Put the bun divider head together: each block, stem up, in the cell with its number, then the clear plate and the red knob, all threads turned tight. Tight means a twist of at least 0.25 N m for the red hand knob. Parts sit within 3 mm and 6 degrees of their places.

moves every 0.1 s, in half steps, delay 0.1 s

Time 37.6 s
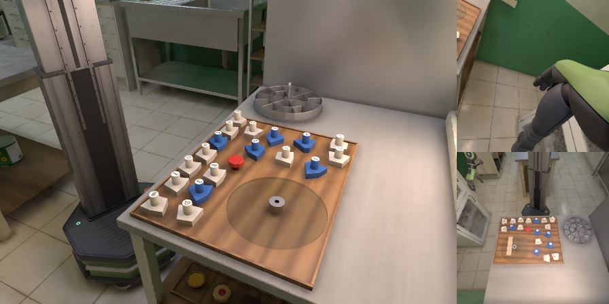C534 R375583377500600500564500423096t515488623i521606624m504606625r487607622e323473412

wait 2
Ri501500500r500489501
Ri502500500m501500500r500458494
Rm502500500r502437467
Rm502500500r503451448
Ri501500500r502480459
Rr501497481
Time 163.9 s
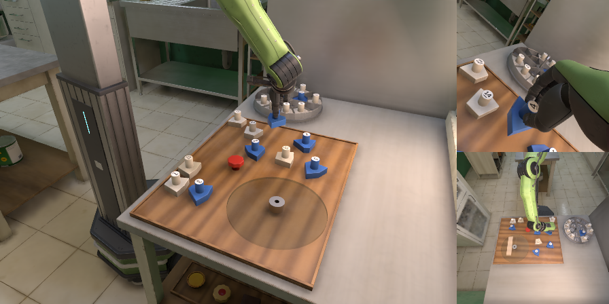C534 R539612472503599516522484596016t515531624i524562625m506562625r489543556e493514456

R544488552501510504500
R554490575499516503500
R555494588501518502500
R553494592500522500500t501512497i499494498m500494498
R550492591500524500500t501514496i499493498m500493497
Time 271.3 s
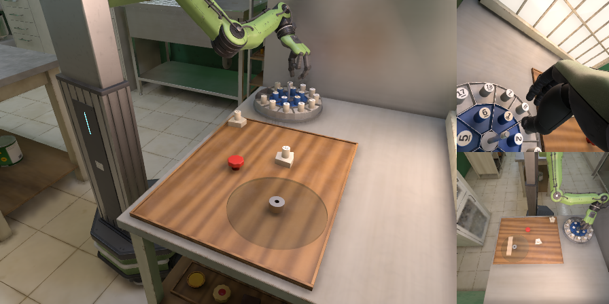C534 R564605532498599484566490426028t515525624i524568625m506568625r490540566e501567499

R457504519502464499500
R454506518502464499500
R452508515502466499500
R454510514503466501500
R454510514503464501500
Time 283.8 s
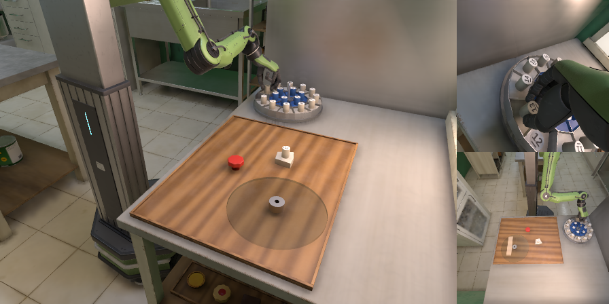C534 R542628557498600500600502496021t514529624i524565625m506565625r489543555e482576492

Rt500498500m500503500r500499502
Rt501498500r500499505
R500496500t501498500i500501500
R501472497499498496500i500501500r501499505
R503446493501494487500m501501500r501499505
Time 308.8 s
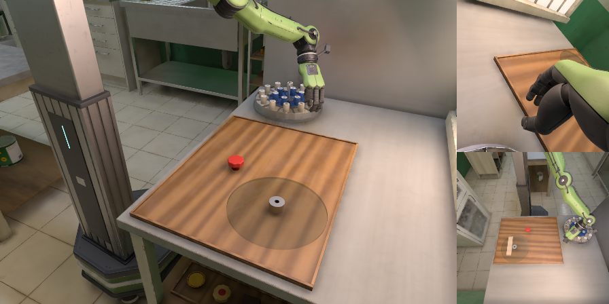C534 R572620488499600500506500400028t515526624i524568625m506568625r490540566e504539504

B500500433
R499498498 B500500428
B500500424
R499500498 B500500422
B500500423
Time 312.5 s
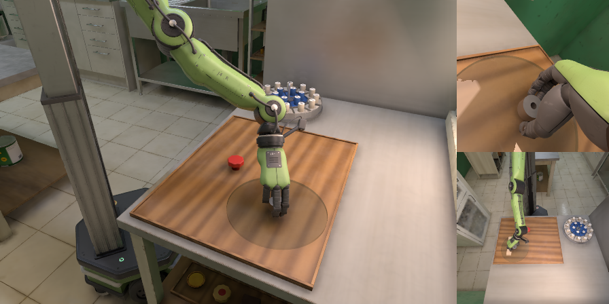C534 R530635393500600501502501400037t515522624i524573625m506573625r490540566e471548442

Rt501505499i499498499m500499499r500500499
Rt502520494i499492498m500493497r500500497
Rt503533487i498484495m499486494
Rt503532487i498483495m499485494r500500497
Rt503534486i498479494m500482493r500500497
Rt504533487
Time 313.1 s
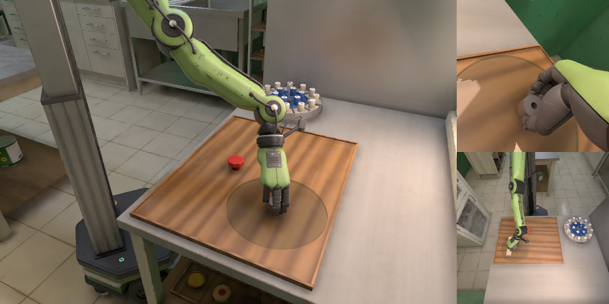C534 R530636393500600501502501400029t515527623i524571625m505570624r490540562e471548442

Rr500500497
Rt503534486i497481495
Rm499483494r500501497
R501494502499506498500
R500484500499516498500t503533487i497482495
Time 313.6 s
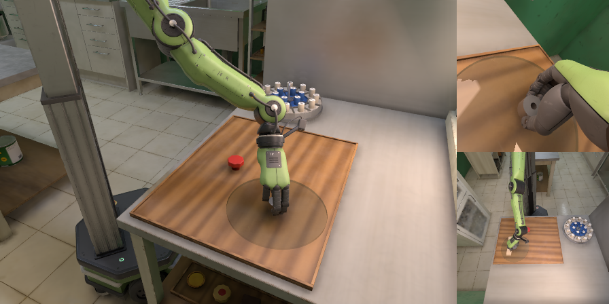C534 R530635393500600501501501400029t515526624i524570625m507570624r490541558e471548442

R502472499500526500500t503532488m499484494r500501499
R503462501500534500500t503531488i498483495m499485494
R502454503500538500500t503529489i498484495r500501499
R501452502500538500500t503528490m500486495r500501499
R506450506501532502500i498485496
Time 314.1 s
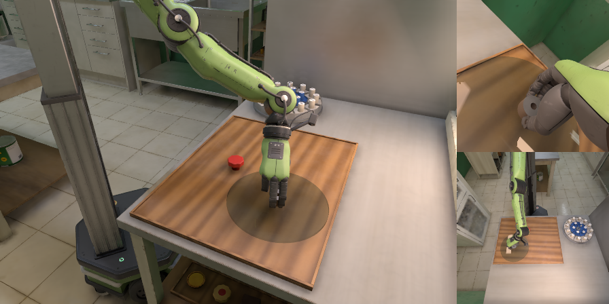C534 R531627393500600500474500404029t515526624i524570625m506569625r490542556e477543443

R517446515501524502500
R531450532501506502500
R541464552504482502500t503527491
R544476564506466501500
R542482568506460501500
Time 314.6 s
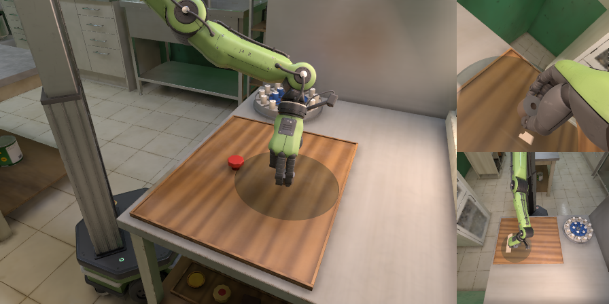C534 R538617401498600503469502405029t516526624i525570625m507569625r490543556e478542444

R538486569506460501500
R534490571507462500500
R532492570507462500500t502527491i497486496m499487496
R527494571506462498500
R526494572506462498500
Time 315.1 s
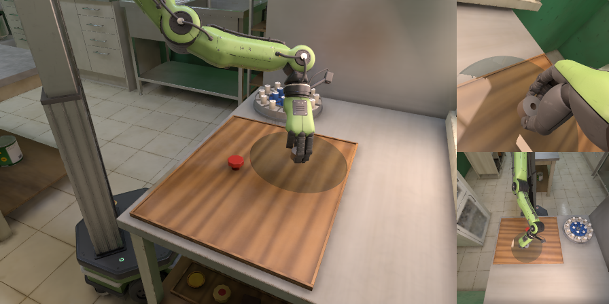C534 R547614420496600507505507400029t516526624i524570625m506569625r490543556e474548447

R524494573506462498500
R522496574506462498500
R521496572506464498500
R519496573506464498500
R518496574504462499500
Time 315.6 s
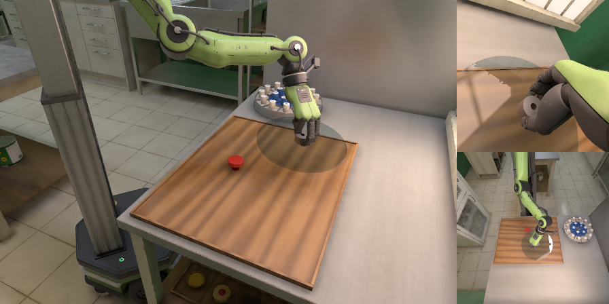C534 R552613439494599510539512408029t516526624i524570625m506569625r490543556e471553452

R517494577504462499500
R515492578505462497500
R514492579505462497500
R512494581503462498500
R513490582502462496500
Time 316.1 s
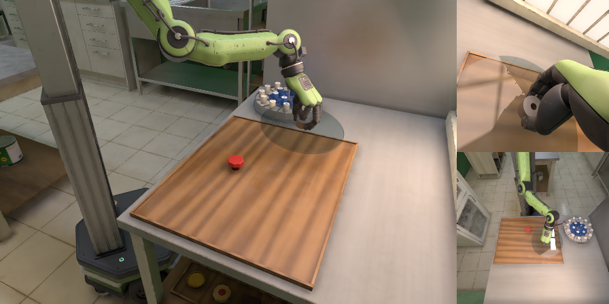C534 R556613459492599511568514428029t516526624i524570625m506569625r490543556e470556459

R512490583502462496500t501526491m500488495
R512488583502462496500
R511486586502464496500
R509484590502462496500
R510484592501462494500t502527491m500487495
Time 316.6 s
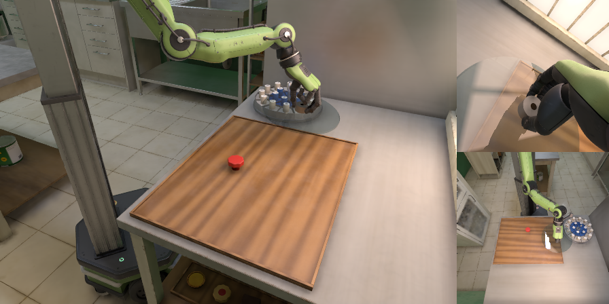C534 R560610481491599509589512456029t515526624i524570625m506569625r490543556e470559469

R507486591499462496500
R505484592499462496500
R505484595499462496500
R505484595500464493500
R503486596500464493500
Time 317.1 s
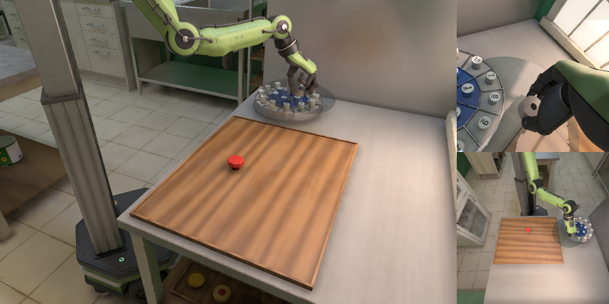C534 R562607505493600506599508490029t515526624i524570625m506569625r490543556e471559482

R501488597498462494500
R499492597497462495500
R496496596497464492500
R493502591497466492500
R491508578497470495500
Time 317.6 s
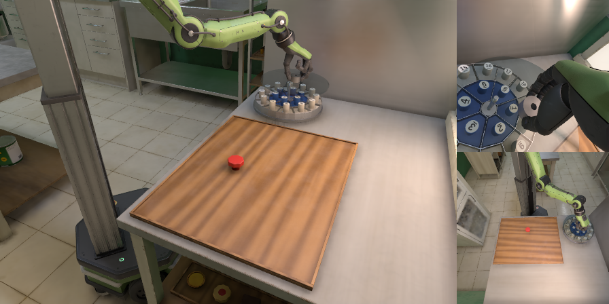C534 R562606530498600502597502524029t515526624i524570625m506569625r490543556e472557496

R493506555498478497500
R495502525
hold
hold
hold
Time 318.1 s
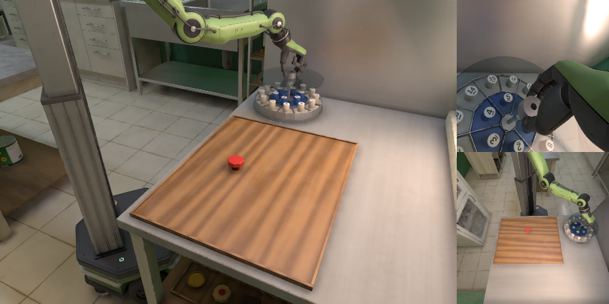C534 R561607539500600500593501536029t515526624i524570625m506569625r490543556e472555500

hold
R499504503
R499510503501502502500
R498508501
hold
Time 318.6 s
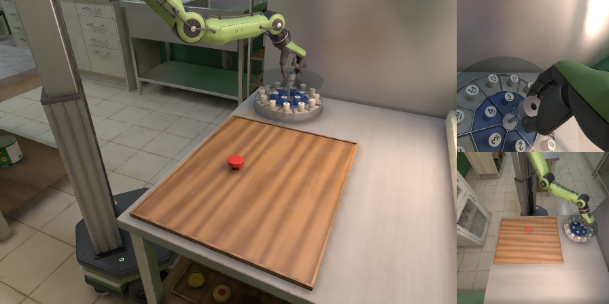C534 R561609539499600500593501536029t515526624i524570625m506569625r490543556e472555500

R498496501
hold
hold
hold
R499504498
R499510498502502499500
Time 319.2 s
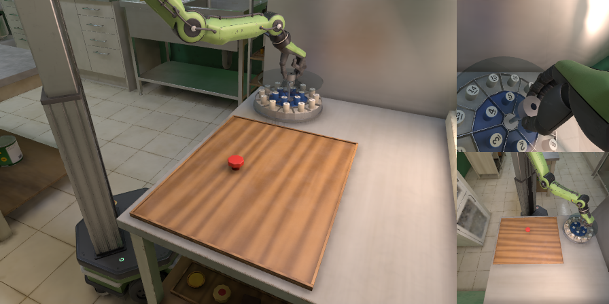C534 R561610539499600500593501536029t515526624i524570625m506569625r490543556e472555500

R499514498
R500512500
R500506500
hold
hold
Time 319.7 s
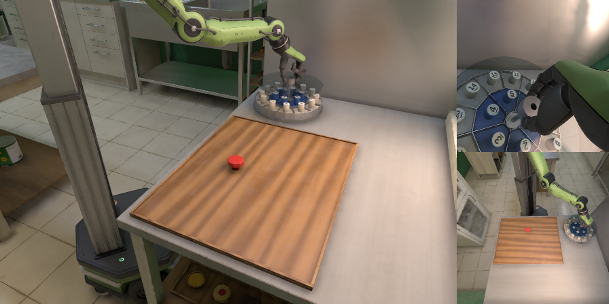C534 R561613539499600501594501535029t515526624i524570625m506569625r490543556e473555500

hold
hold
R497510499
R497524499
R500528500
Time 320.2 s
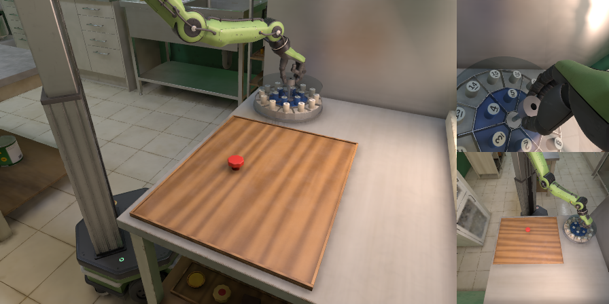C534 R561616539499600501594501535029t515526624i524570625m506569625r490543556e473555500

R500524500
R500520500
R498516501
R500506500
hold
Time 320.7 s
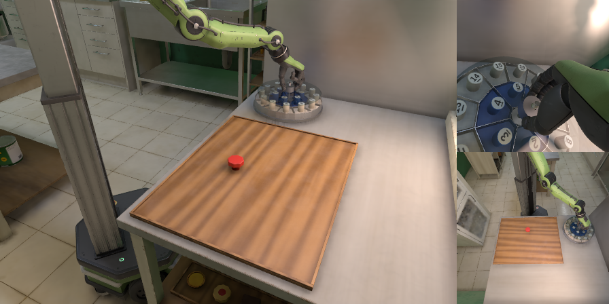C534 R561621539499600501594501535029t515526624i524570625m506569625r490543556e474553501

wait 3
R499500498
hold
hold
R499502498t501514496i499492498m500493498
Rt500499500i500499500m500499500
Rt500499500i500502500m500501500
Rt500498500i500503500m500503500
Rt500497500i500504500m500504500
Rt500491500i500507500m500508500r500499502
Rt500485500i500514500m500516500r500499505
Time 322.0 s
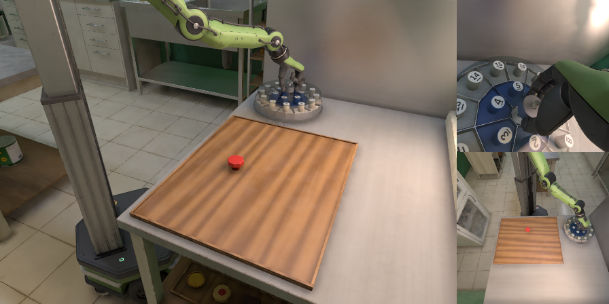C534 R561622539499600501594501535038t515522624i524574625m506573625r490543556e474553500

Rt500488500i500513500m500516500r500499506
Ri500506500m501513499r500499506
Ri499500500m501508499r500499505
R500484500i500498500m501502500
R500454500m500495501r500499502
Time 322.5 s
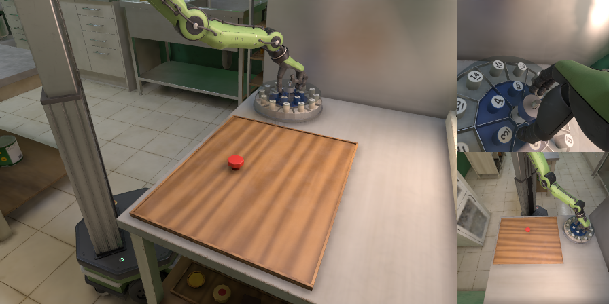C534 R561621539499600501594501535067t515508624i524586626m507593624r490541564e474554500

R498434482502508503500m500493501
R491436453506522506500r500500501
R484456432507532507500
R477480422508536509500
R473498419507538510500
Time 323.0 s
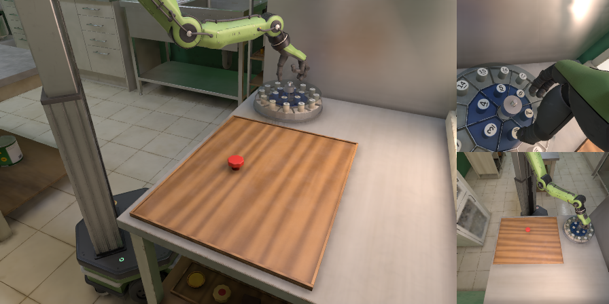C534 R558608528496600505598503518063t515508624i524585626m507586625r490540566e468560491

R472508420505536508500
R469512420504536509500
R466516419504538509500
R467516421503538508500
R467514421503536508500
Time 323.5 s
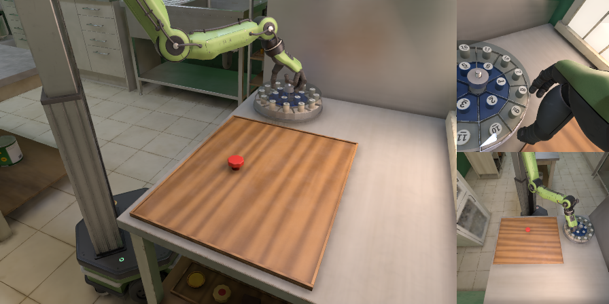C534 R550610507491599513598511484063t515508624i524585626m507586625r490540566e460565477

R467512424500536507500
R466510427500536507500
R466508429500538507500
R466506429499538506500
R465506432499538506500
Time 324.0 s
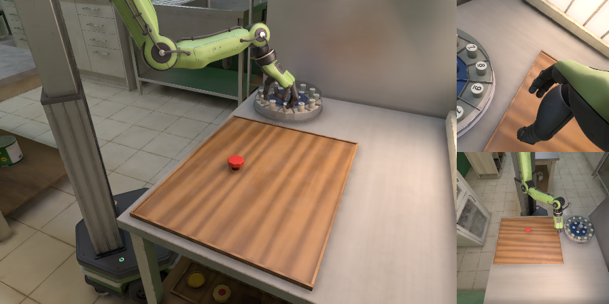C534 R541613488490598517586517452063t515508624i524585626m507586625r490540566e454566463

R464504435498538504500
R466504437498538504500
R466504437495538503500
R462504439495538503500
R462504441495536503500
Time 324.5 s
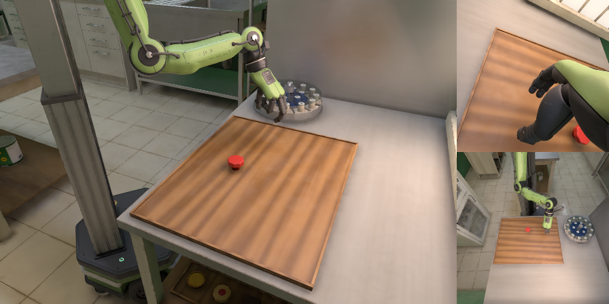C534 R531614470493598518563518424063t515508624i524585626m507586625r490540566e448565452

R463504440492536503500
R462506441492538503500
R460508443492538503500
R461508444491536501500
R461508444489536502500
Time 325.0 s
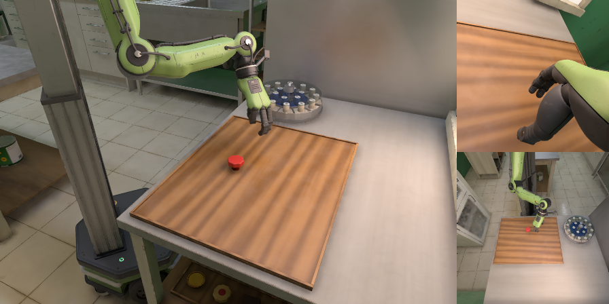C534 R521616455497599514533514407063t515508624i524585626m507586625r490540566e444563444

R459508445489536502500
R459510448488536500500
R460510450488536500500
R463508455488534500500
R468506461490530499500
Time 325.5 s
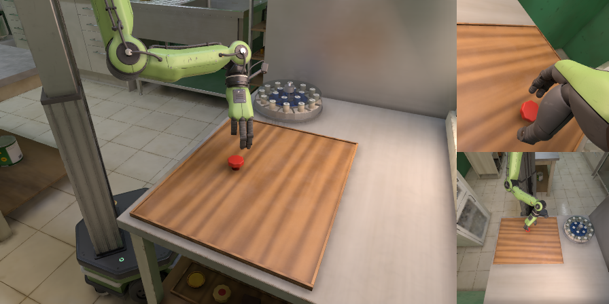C534 R510619441500600504500504400063t515508624i524585626m507586625r490540566e441561439

R478504474493520500500
R490500488496510501500
hold
hold
hold
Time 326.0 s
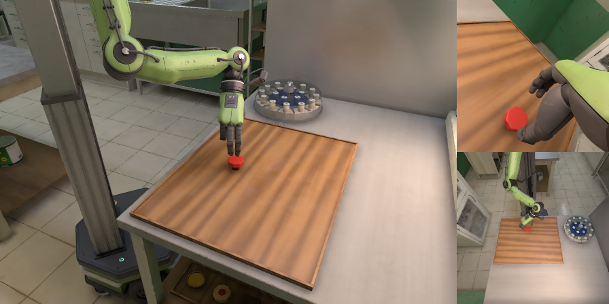C534 R507620436500600499487499401063t515508624i524585626m507586625r490540566e440560438

hold
hold
R501500502
hold
R499500503
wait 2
R500518500500512500500
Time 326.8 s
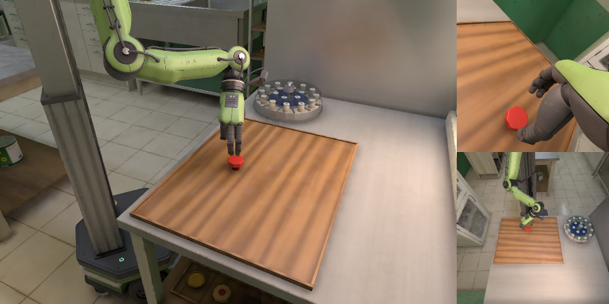C534 R507620436500600500487500401063t515508624i524585626m507586625r490540566e440561438

R499536503502526499500
R501546504502530499500
R501546502500528500500
R498544501501526502500
R498534501500520500500
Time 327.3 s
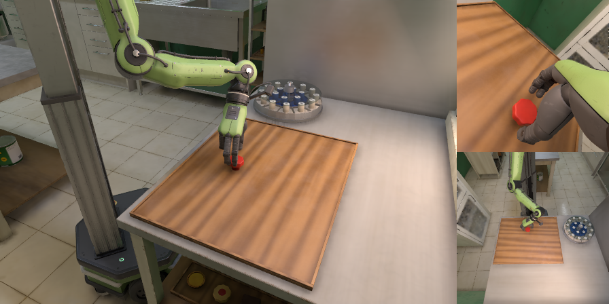C534 R507631437500600500463500407063t515508624i524585626m507586625r490540566e446563446

R500520500500510500500
hold
hold
hold
Rt500509500i500492500m500491500
Rt500513500i500488500m500488500
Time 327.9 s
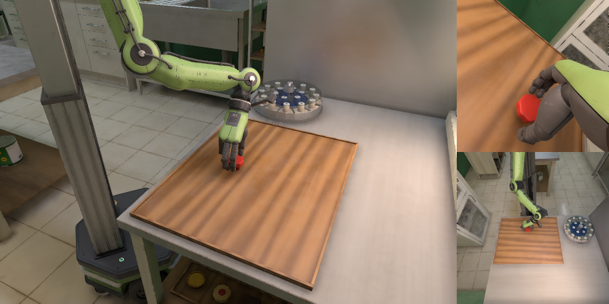C534 R507633437500600501459501409059t515510624i524583626m507584626r490540566e447564448

Rt500512500i500488500m500488500
Rt500503500i499499500m500498500
Rt501508499i499497499m499497499r500500498
Rt502516497i499494499m499494498r500500497
Rt501519496i499491498m500492497r500500497
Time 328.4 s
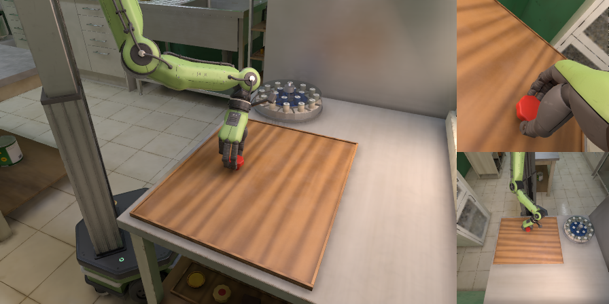C534 R507633437500600501459501409041t515519624i524575625m506575625r490540564e447563448

Rt501519496i499488498m500490497r500500497
Rm500489497r500500497
Rt501519496r500500497
Rm500490498r500500497
hold
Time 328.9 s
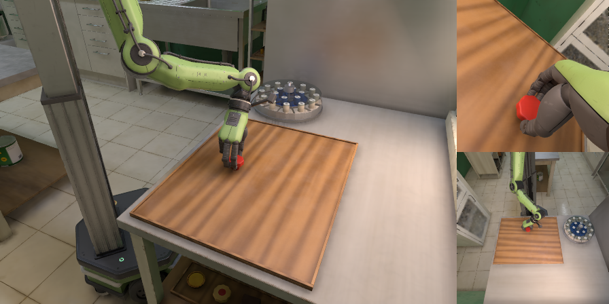C534 R507633436500600501459501409040t515520624i524574625m506574625r490540560e447563448

Rr500501497
R500488500500496500500
R500470500500486500500
R500454500500474500500i499490498r500501499
R500446500500468500500
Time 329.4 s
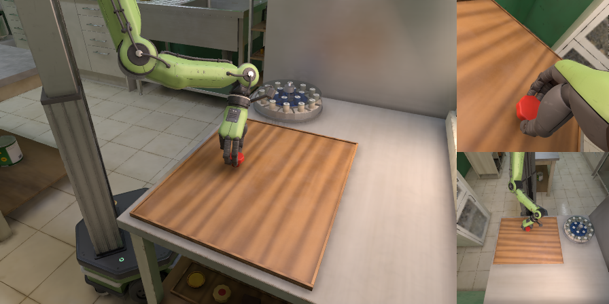C534 R507628436500600500469500405040t515520624i524574625m506574625r490542557e444563444

R508440497497466499500
R523438495497470499500
R547444488496478501500
R576460477
R595468466498496501500
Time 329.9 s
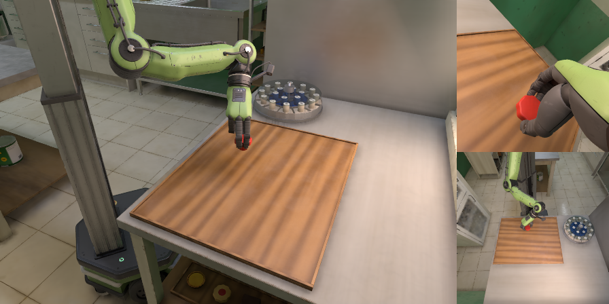C534 R516613433500600498491498400040t515520624i524574625m506574625r490542556e448558438

R597466462501500502500
R587464465
R570468468502500499500
R547478477502500499500
R521490489
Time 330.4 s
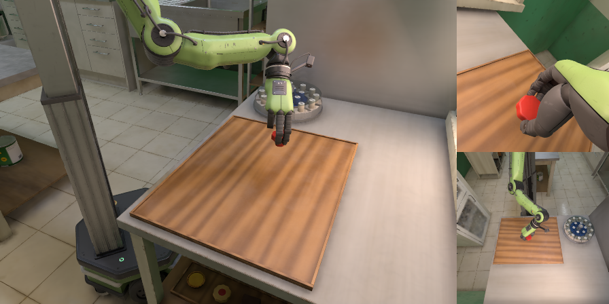C534 R537606425499600500491500400040t515520624i524574625m506574625r490542556e466551442

hold
R498498501499500498500
hold
R500500500
B500500503
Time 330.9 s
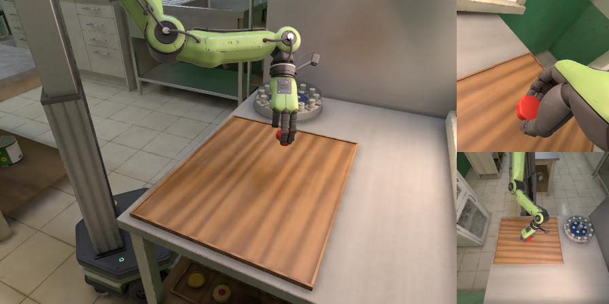C534 R538605424500600500491500400040t515520624i524574625m506574625r490542556e466551442

B500500511
B500500524
R501498504 B500500537
B500500548
B500500558
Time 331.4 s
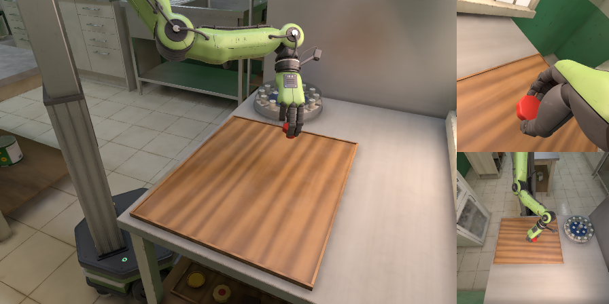C534 R546605440500600500501500400040t515520624i524574625m506574625r490542556e473551450

B500500566
B500500572
R499500503500498500500 B500500575
B500500578
B500500578
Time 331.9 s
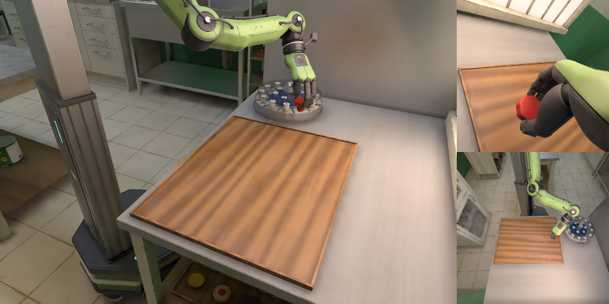C534 R560605484500600500528500404040t515520624i524574625m506574625r490542556e486551474

B500500576
B500500571
B500500565
B500500557
B500500546
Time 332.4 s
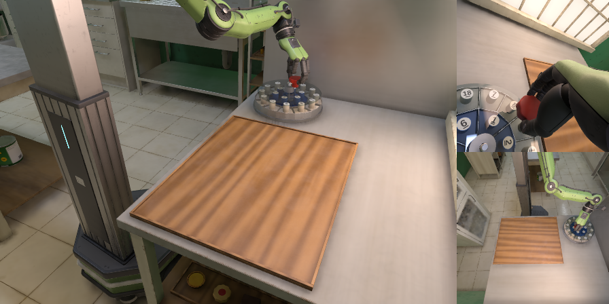C534 R562605528500600500552500414040t515520624i524574625m506574625r490542556e493551500

B500500535
R501500497 B500500523
R501500497500502500500 B500500511
R501500497
hold
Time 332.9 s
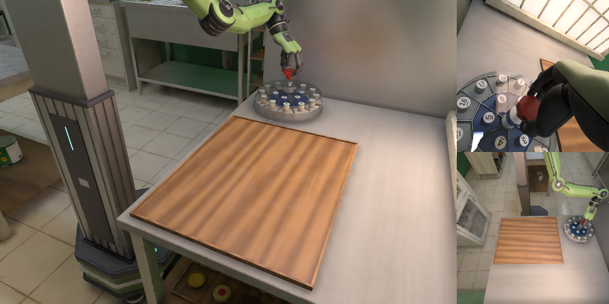C534 R560605541500600500557500418040t515520624i524574625m506574625r490542556e494551508

hold
hold
R502506496
R504512492
R504510495
hold
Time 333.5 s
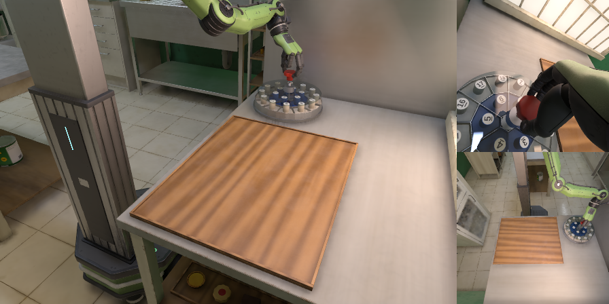C534 R561607539500600500557500418040t515520624i524574625m506574625r490542556e494551508

hold
Rt500520496r500501500
hold
hold
R499508498500496500500
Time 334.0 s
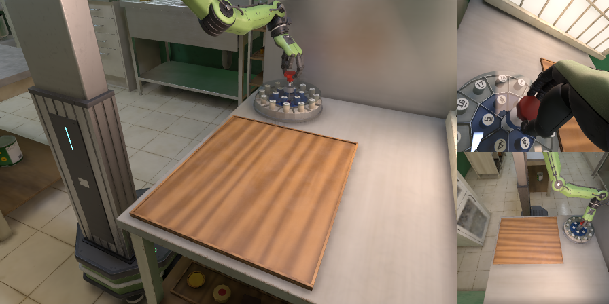C534 R561607539500600500557500418040t513520624i524574625m506574625r490543556e494551508

R499516498500490500500
R498518501500488500500
R498516501500486500500
hold
hold
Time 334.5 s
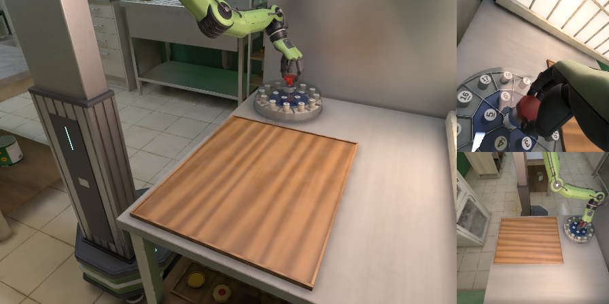C534 R561611539500600500565501424040t514520624i524574625m506574626r490543556e493552506

R499502498
hold
R499502498500502500500
R499502498501510502500
R499502498501518502500t502520496m500490497
R499502498501528502500
R499502498503534501500
